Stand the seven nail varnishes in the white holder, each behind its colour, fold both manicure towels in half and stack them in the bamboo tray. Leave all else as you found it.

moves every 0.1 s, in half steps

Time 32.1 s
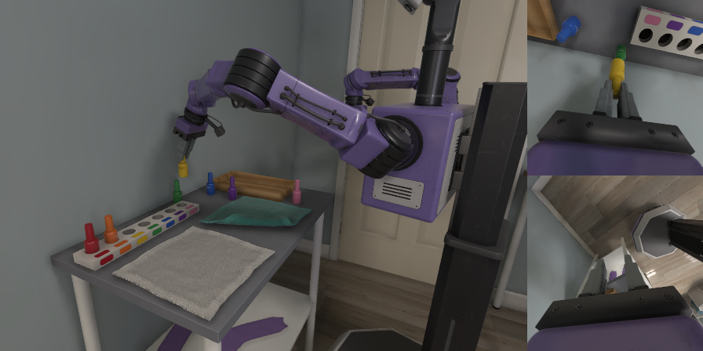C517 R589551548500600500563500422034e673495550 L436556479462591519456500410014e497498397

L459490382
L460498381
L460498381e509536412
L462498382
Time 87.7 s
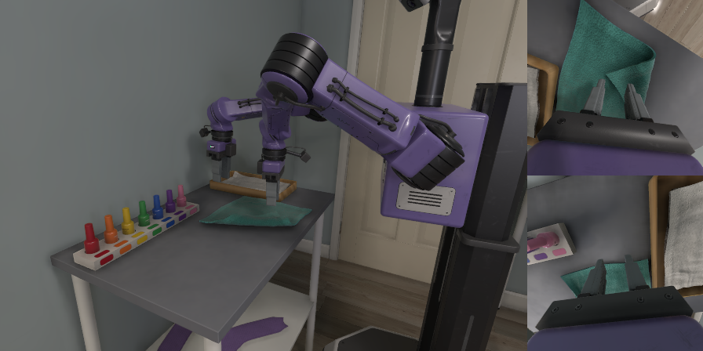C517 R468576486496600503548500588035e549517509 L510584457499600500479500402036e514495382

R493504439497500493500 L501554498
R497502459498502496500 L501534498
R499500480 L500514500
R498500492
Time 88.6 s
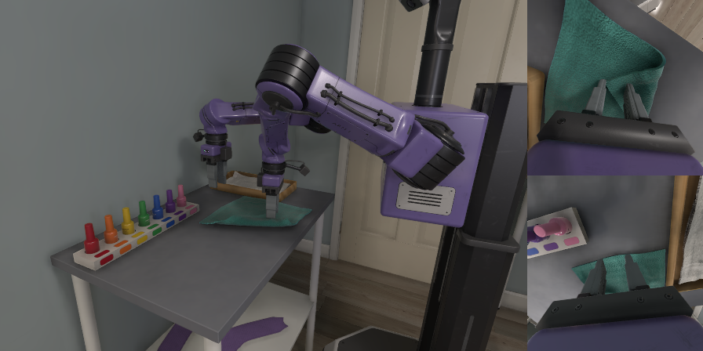C517 R467577475500600500549500587035e548524494 L510594457499600500480500402033e512498384

L500500500500500500497
L500502500500500500490
L500502500500502500500
L500500500500502500493
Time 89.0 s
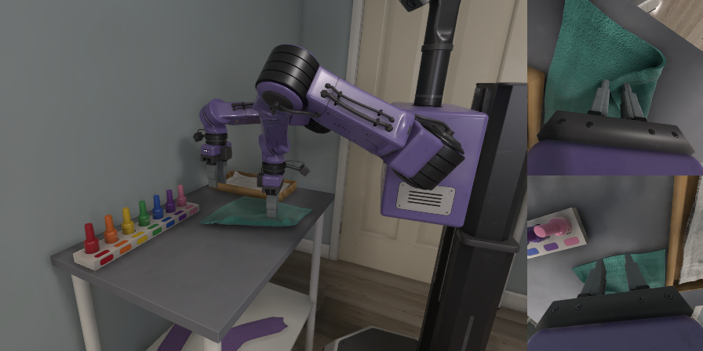C517 R466577475500600500549500587035e548524494 L510594457499600500480500402023e512498384

hold
L500500500500500500493
L500500500500502500500
L500500500500502500495
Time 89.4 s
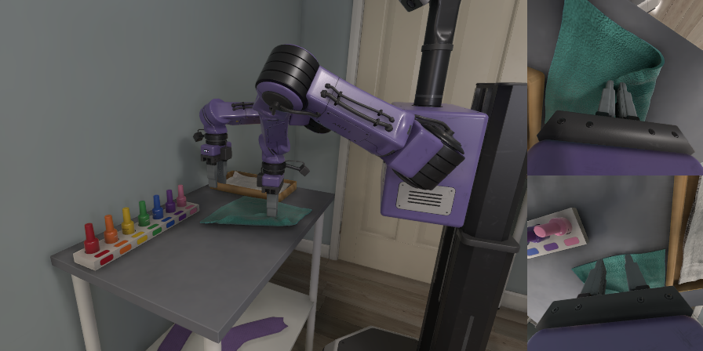C517 R466577475500600500549500587035e548524494 L510594457499600500479500402009e512498384

L500500500500502500495
hold
hold
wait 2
L501488496500498500500
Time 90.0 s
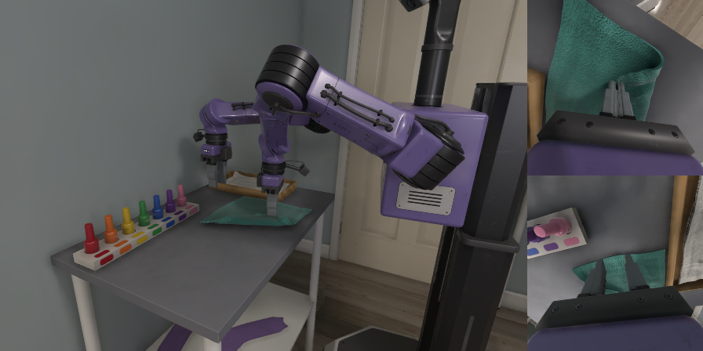C517 R466577475500600500549500587035e548524494 L510594457499600500478500402002e512498384

L502476487500496500500
L502456472e513480460
L503446453e517478439
L504452435e521484420
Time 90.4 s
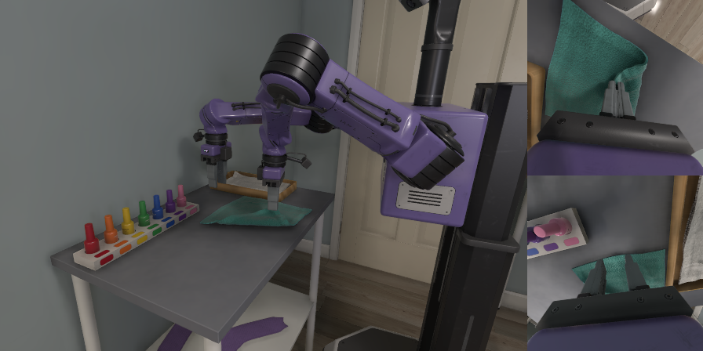C517 R466577475500600500549500587035e548524494 L510586451499600500480500402002e514494377

L503470417e524492412
L504498413e521506413
L504518416e518516420
L504536427e512524436
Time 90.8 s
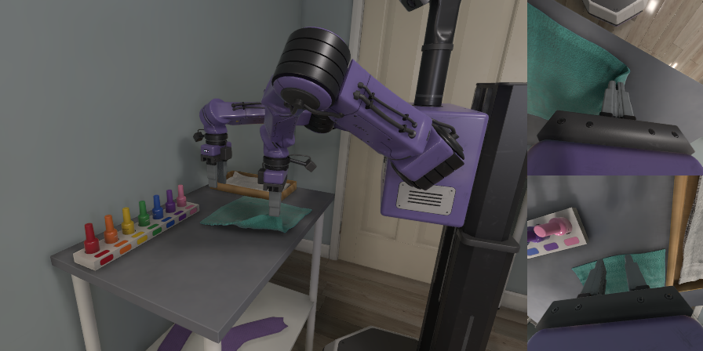C517 R467577475500600500549500587035e548524494 L510585437499600500480500402002e518495361

L503542439e508528450
L503540456
L503530471498500499519
L501518484
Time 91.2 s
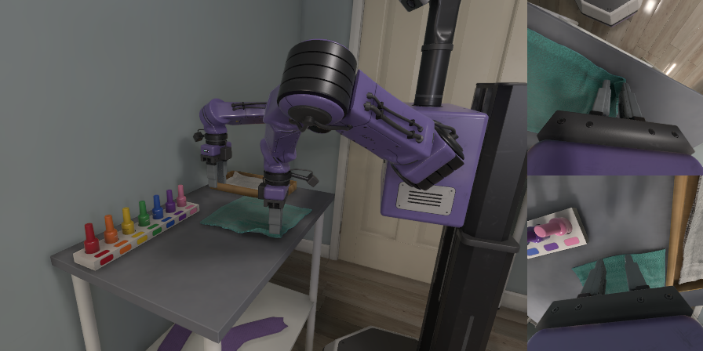C517 R466577475500600500549500587035e548524494 L511592428500600500480500402021e519499353

L500506493
hold
L501500498
L500500490
L500500478
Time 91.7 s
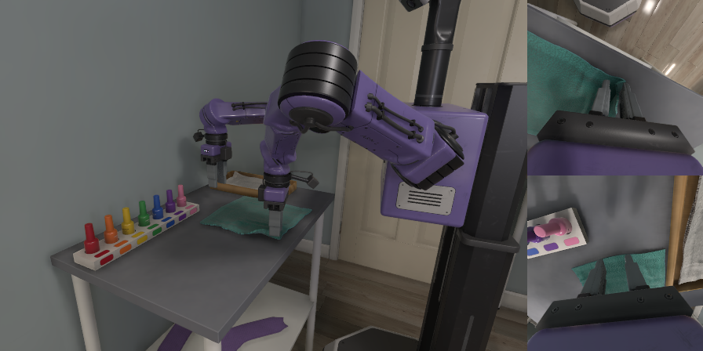C517 R466577475500600500549500587035e548524494 L511593427500600500480500402021e519500352

L498500464
L499500456
L498502450e528524442
L501500450e531530441
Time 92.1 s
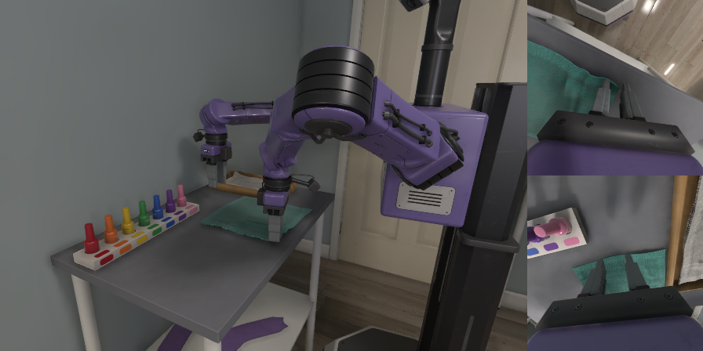C517 R466577475500600500549500587035e548524494 L511593420500600500480500402021e524503344

R508502496 L499494456
R518504491 L500482464
R532508485 L500462478
R540510481 L501446491
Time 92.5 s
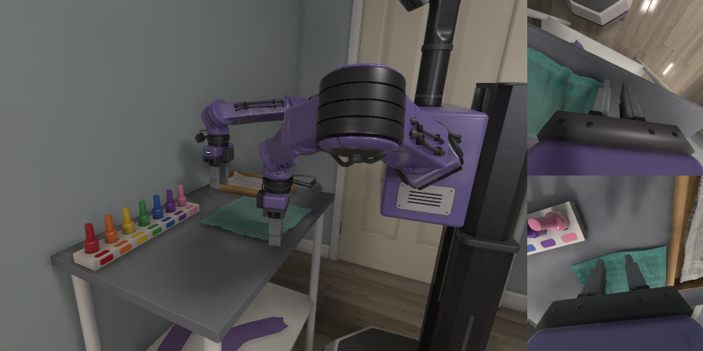C517 R469578473500600501549499587035e548519501 L511590412500600500480500402021e530507335

R538510480 L501448498
R530508484 L501460498
R518504491
R508502496 L500492500
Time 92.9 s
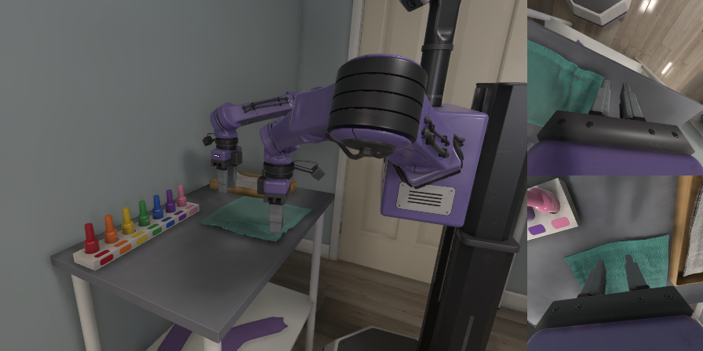C517 R475580470500600501549500587035e550515507 L511582411500600500480500402021e532504334

hold
hold
R500506500498498499500 L503500509500502500500
R500510500 L506502523500504500505
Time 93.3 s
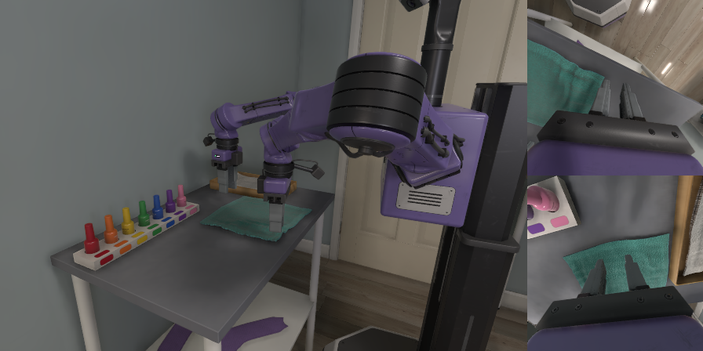C517 R475580470500600500549500587035e550515508 L511582412500600500479500402021e532504334

R498516499 L513504548500510500500e469472545
R498522499 L520504570499514502504e458464568
R498530499500498500500 L528506590500518500500
R498538499 L532506602502522501504
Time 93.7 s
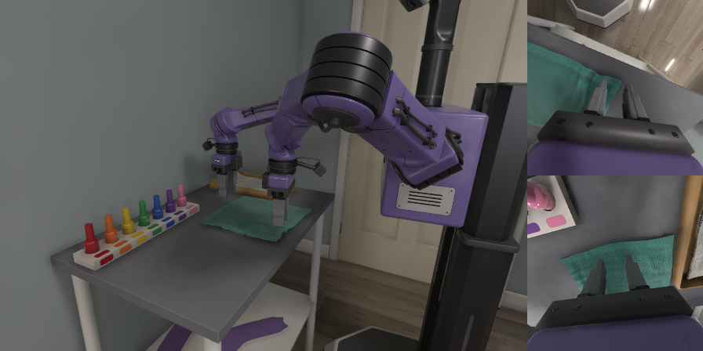C517 R475583470501600500548500588035e549517507 L513583421499600499473499404030e525497346

R497540501 L533508607503524499500e454468614
R498538499500498500500 L534512603503524499500e459482610
R498534499e497522501 L527524581501520498500e465500590
R500530500e497520501 L518536556501516498500
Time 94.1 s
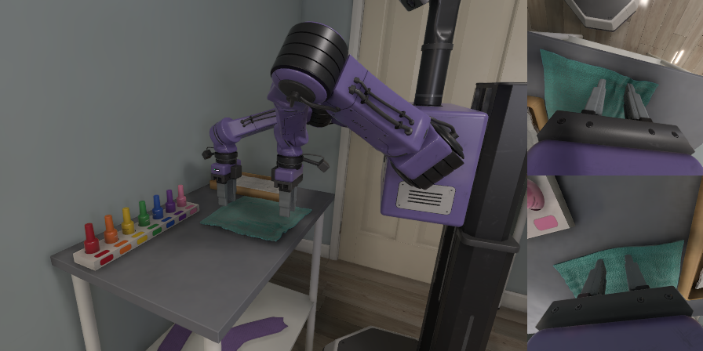C517 R475591470501600500547500588035e548521506 L520585441500600499458499409034e517493367

R500524500e499516502 L508546527503510499500
R498518499e501508498 L502550511
R499514497e499508497 L502542501502502501500
R501510498e502504501 L500528500
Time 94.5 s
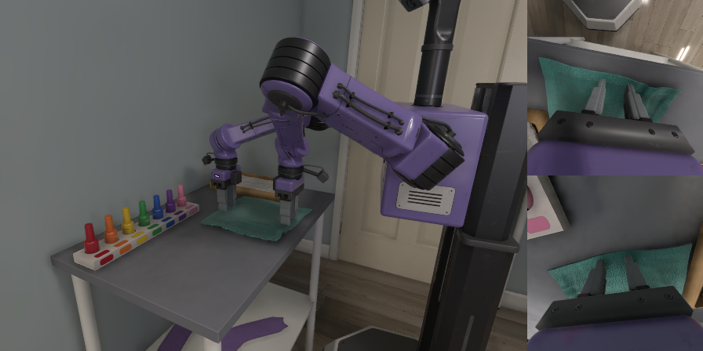C517 R474595470501600500547500588035e548523506 L521594445500600500454500411034e514497373

R502506501e501504503 L500514500
hold
hold
hold
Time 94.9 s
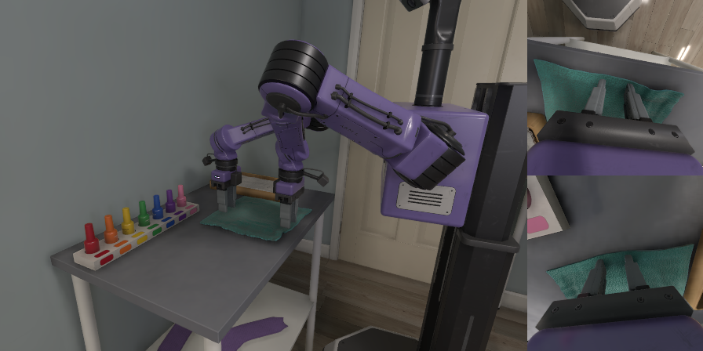C517 R475595470500600500547500588035e548524506 L521595445499600500454500411034e513497374

R500504500500500500497 L500504500500500500497
R500506500500500500490 L500506500500500500490
hold
R500506500501502498490 L500506500500502500492
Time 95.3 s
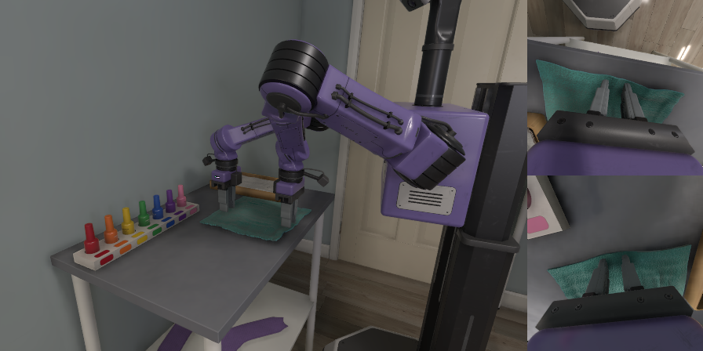C517 R475596470500600500547500588026e548524506 L521595445499600500454500411025e513497374

hold
R500506500500502500493 L498506499498502499492
hold
R502506501500500500495 L498506499498502499495
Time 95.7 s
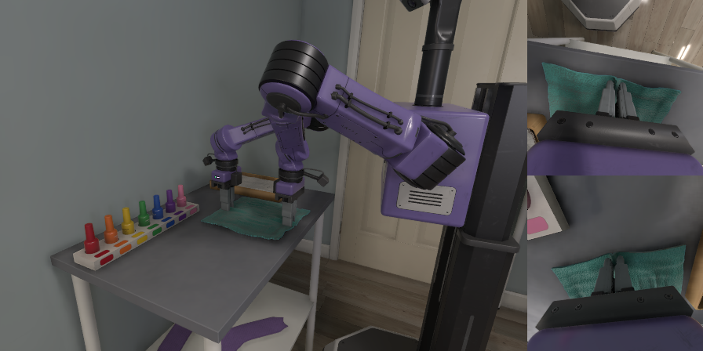C517 R475596470500600500548500588008e548524506 L521595445499600500453499412009e513497374

hold
R500506500501502498500
L498506499500502500500
hold
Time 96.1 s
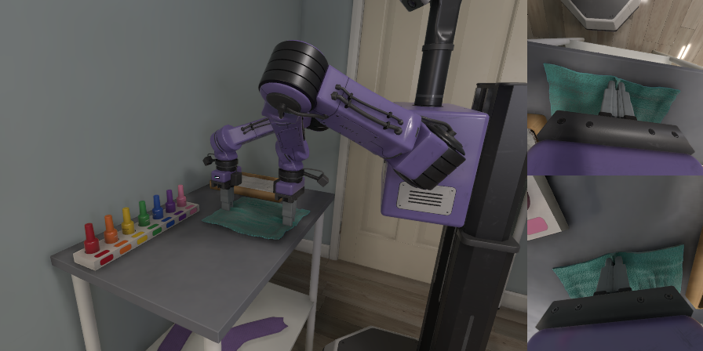C517 R475596470500600500549500587004e548524506 L521596445499600500452500412004e513497374

hold
R500494500500498500500 L498494499500498500500
R499480502500496500500 L501480498500496500500
R499456502 L501456498
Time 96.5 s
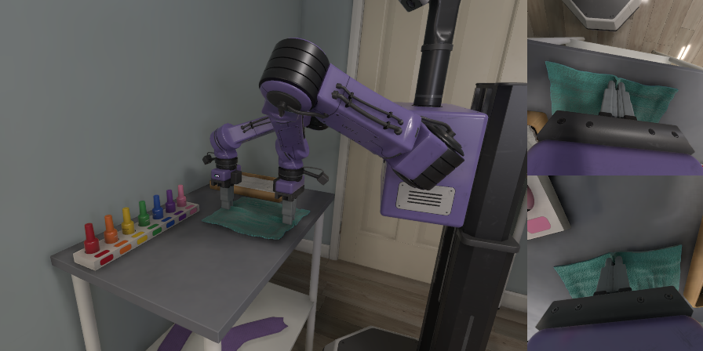C517 R474594470500600500547500588004e548523506 L521593445499600500453500412004e514497373

R499434502 L503434499e520472478
R500412500 L503414499e526468472
R500402500 L502402501e529466472
R499394502 L500394500e534464472
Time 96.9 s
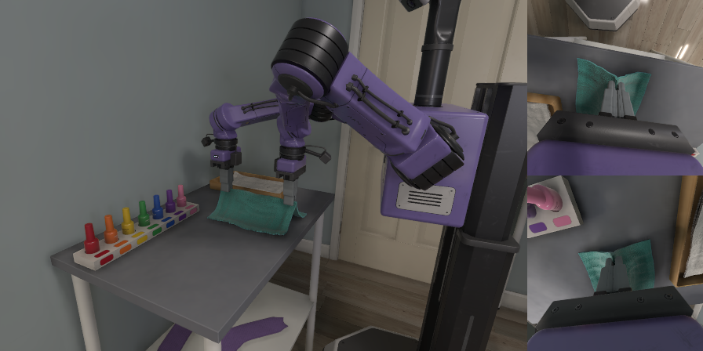C517 R474580470500600500547500588004e549516506 L521580445499600500454500411004e518491368

R498394506 L499394504e532464481
R496398524502498504500 L496400524500500500500e526466501
R490410546504498508500 L491410549502500501500e518468527
R480434579507500515500 L483434581505498503500e505474559
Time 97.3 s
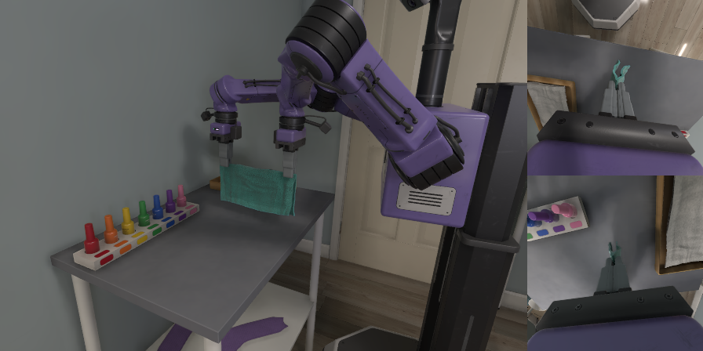C517 R473559475497600502546500589004e551508507 L520559450499600501454500411004e523484368

R473460603509500518500 L475460604508498506500e496484580
R470480618511500520500 L473480617510500507500e491494595
R470488622511500522500 L471490621510500507500e490502600
R471490621511500522500 L471492621510500507500e493508599
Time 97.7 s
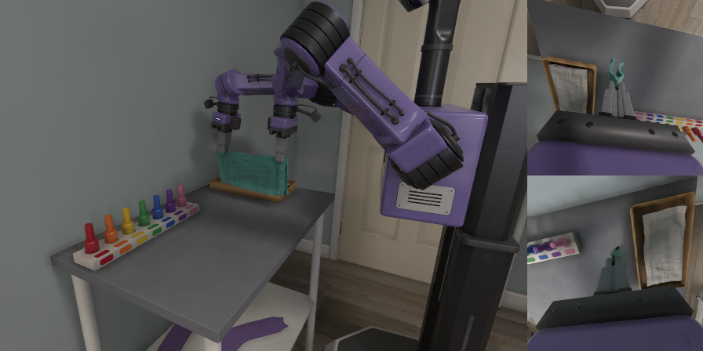C517 R468555496484598508546500589004e555504518 L515555471495600505454503411004e522482384

R473490617513500523500 L472492619510500507500e497514597
R475492604511500520500 L475494607510500507500e500518585
R479494587510500517500 L479496590510500507500
R484494562507500512500 L485498565
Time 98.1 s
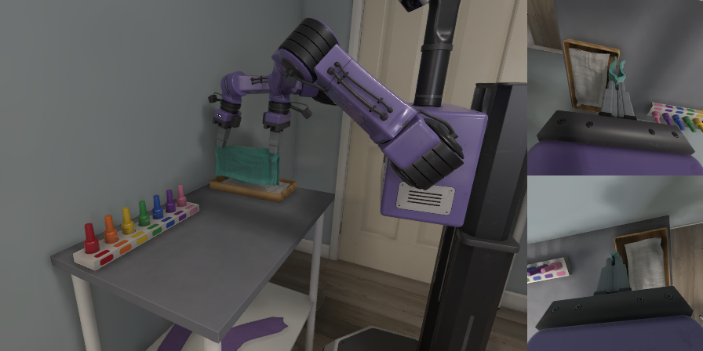C517 R464554513474595514546500589004e559503528 L511553489492599510454505411004e522485401

R490496539506500509500 L490498539
R495498518 L495500518
hold
L500502500502500501500
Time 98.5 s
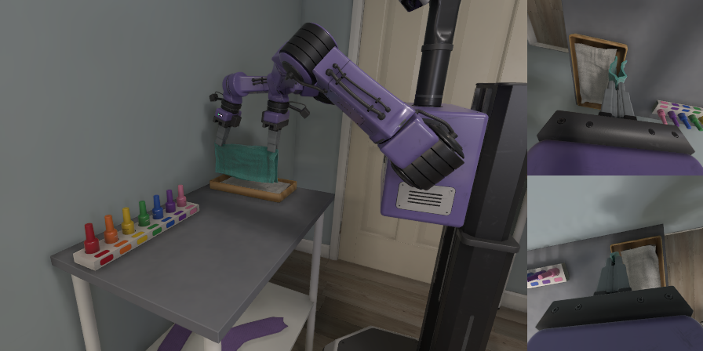C517 R463553519470594516546499589004e560503530 L510553494491599512454506411004e523486405

hold
L500500500
hold
hold
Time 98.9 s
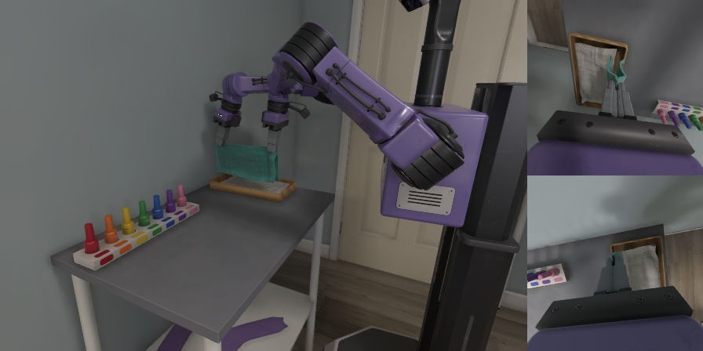C517 R463553518470594516546499589004e560503530 L509553494490599512454506411004e523486405

hold
hold
R500508500 L501508498
R501518503 L502520501
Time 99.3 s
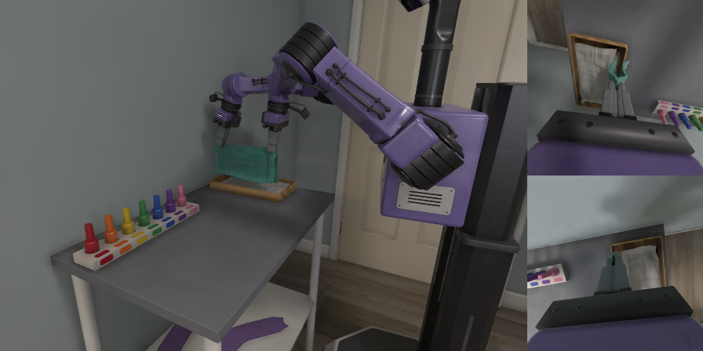C517 R463554518470594516546499589004e560503530 L509554494490599512454506411004e523486405

R503536507 L502536504
R504548512e504520522 L507548512e490520515
R513550523 L513550523
R518544537 L518544537
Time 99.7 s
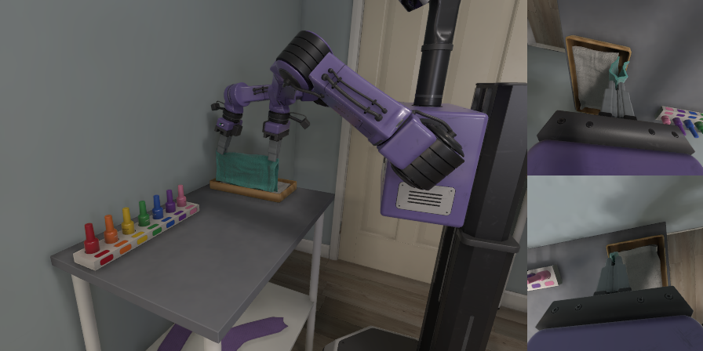C517 R464563521470594516546499589004e561505534 L511563497490599512454506411004e522489408

R523540547 L523540545
R527540550 L527540550
R527542550 L527542550
R525544549 L525542551e509532550
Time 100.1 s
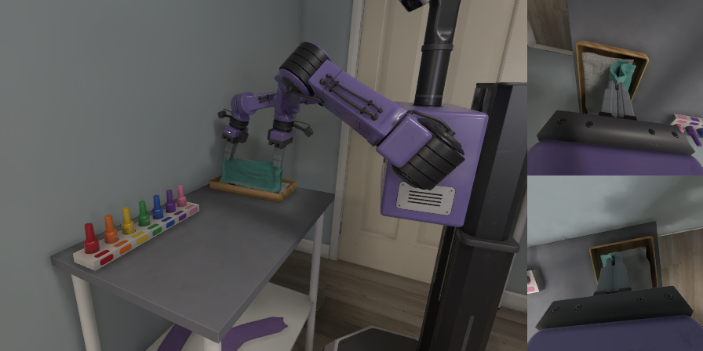C517 R469570530470594516546499589004e565507542 L515570506490599512454506411004e524493417

R523544547 L525544549
R523544545 L523544545
R520544538 L520544538
R516542533 L518544534
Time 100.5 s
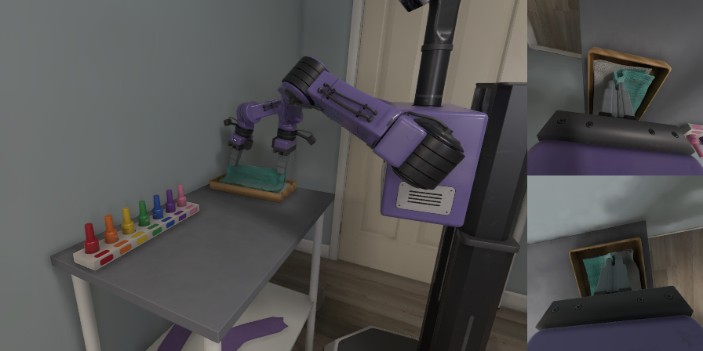C517 R472577538470594516546499589004e569509547 L519578513490599512454506411004e526499426

R514542526e510526521 L514542529
R511540522e511524520 L512540525
R511536520e509520516 L511534520
R507526515500498500520e506510509 L508526513501500498520
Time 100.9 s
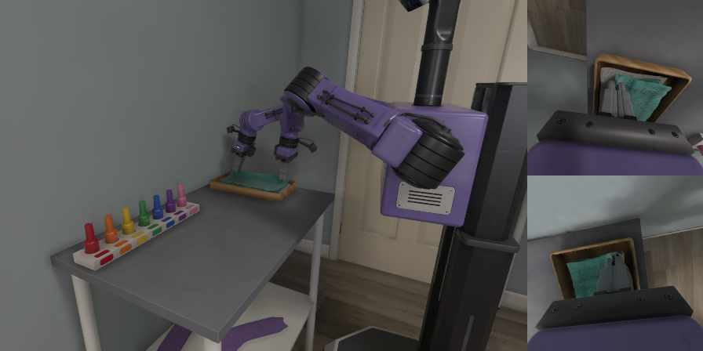C517 R475586543470594516546499589005e571513551 L522586518490599512454506411004e528504432

R504514508 L505514506
R501504503500500500500 L501506503502502501500
R500500500499502502500
hold
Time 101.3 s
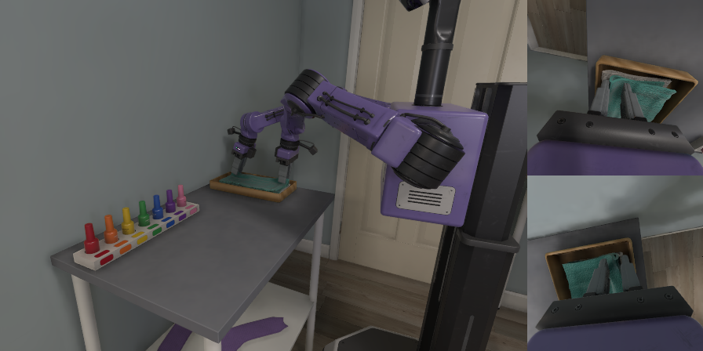C517 R475587543470594516546500589024e571514551 L522587519490599512453506412024e528505433

hold
hold
hold
R506494509 L504494508
R511486520 L510488517
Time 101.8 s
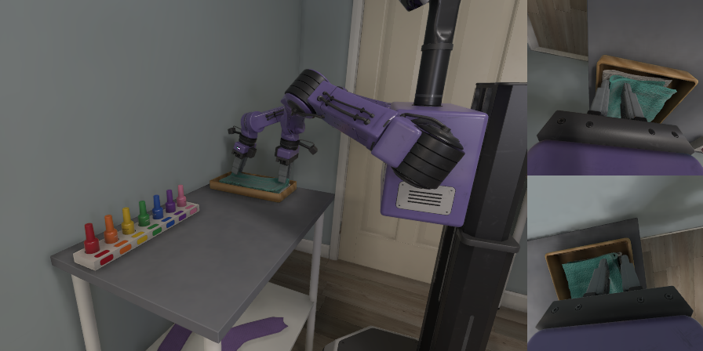C517 R476586544470594516546500589024e572514552 L522587520490599512453506412024e528505433

R516478530 L517480529e515510520
R516470530 L517474531e514514519
R512444518 L511452520e507502507
R511416502501500498515 L501430498500500500506
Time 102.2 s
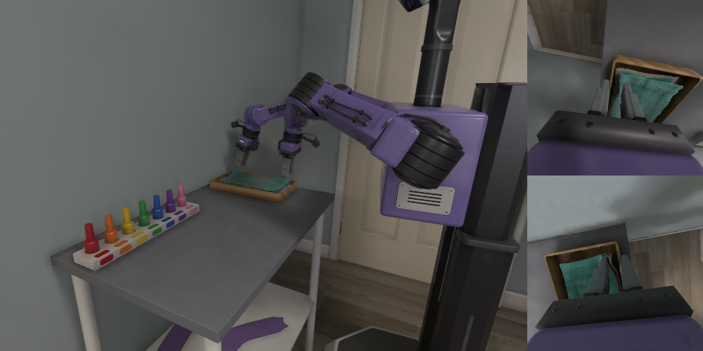C517 R478579549469594515546500589024e576512555 L525580524490599512453506412026e531506436

R531400494 L489414466
R553398493500500500531 L484414438500500500510
R576412499 L479428413e467436414
R583430503498500499505 L477446399498500499510e461444401
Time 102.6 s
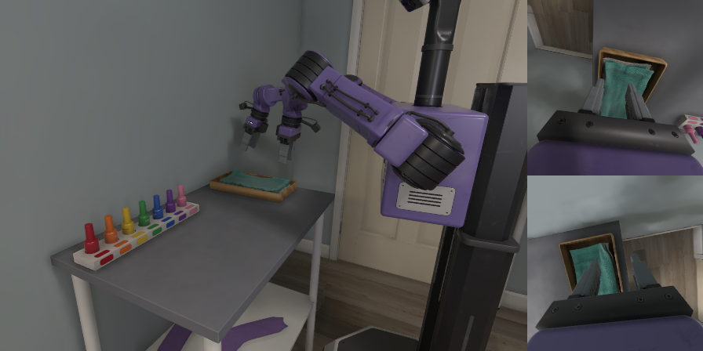C517 R486563548469594516546500589055e585503558 L522567515490599513453506412040e528496426

R568454503e561486527 L472460389e463452392
R546472500 L471466386498500499508e471458390
R524486500 L472468391e479468393
L477472402e485476405
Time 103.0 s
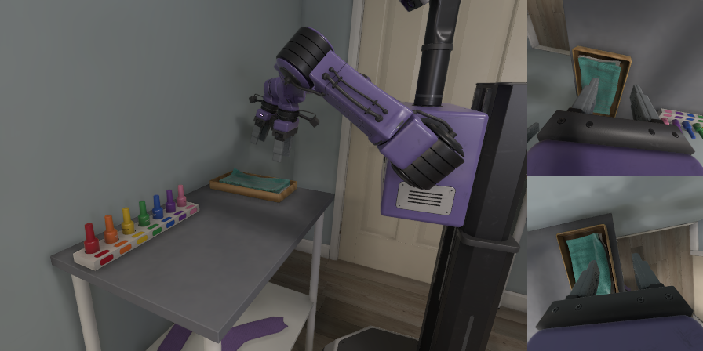C517 R496556548469594515546500589060e594501562 L517559493490599513453507412058e522488406

L484478428
L490486452
L494496477
L497500491498500499503
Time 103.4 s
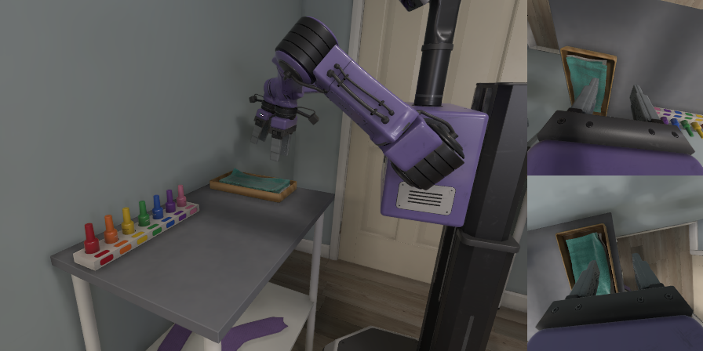C517 R497556548470594515546500589060e594501562 L515556484490599512453506412059e521485395

L499500497
hold
hold
hold
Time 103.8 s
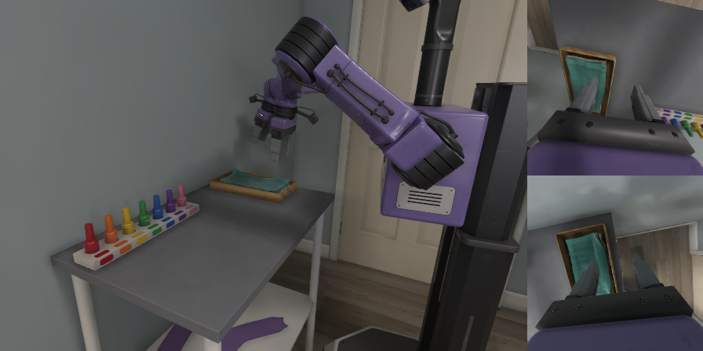C517 R497556548470594515546500589060e594501562 L515556484491599512453506412061e521485395

hold
hold
hold
hold
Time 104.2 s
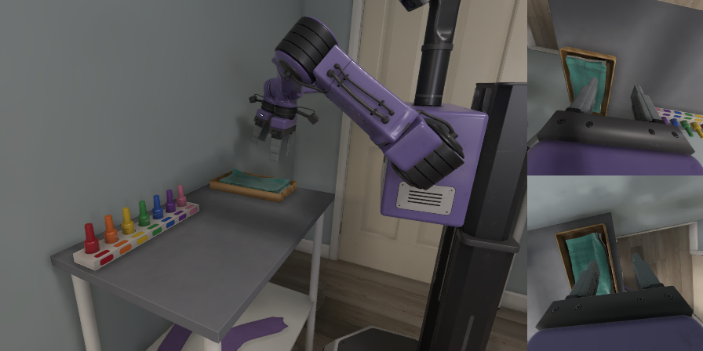C517 R497556548470594515546500589060e594501562 L515556484491599512453506412061e521485395

done
